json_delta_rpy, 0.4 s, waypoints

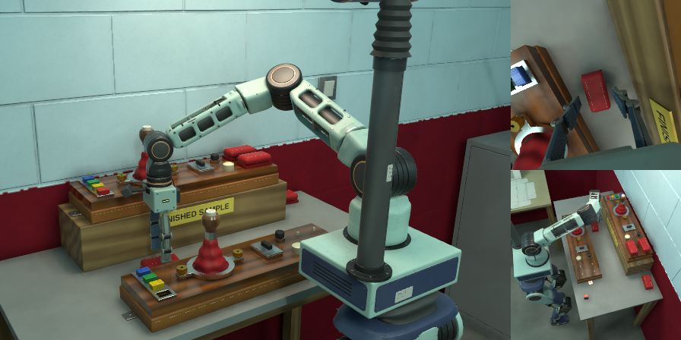R 482 314 65, 0 1 -100, 99 -13 0, 70. Base. Camera -780 907 751, 77 -55 -32, -57 -82 3

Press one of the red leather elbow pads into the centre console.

{"arm": {"position": {"x": 1.8, "y": -0.3, "z": -30.9}, "rotation": {"roll": -0.5, "pitch": 0.1, "yaw": 0.5}}, "base": {"forward": -0.1, "left": 0.2, "turn_left": 0.0}}
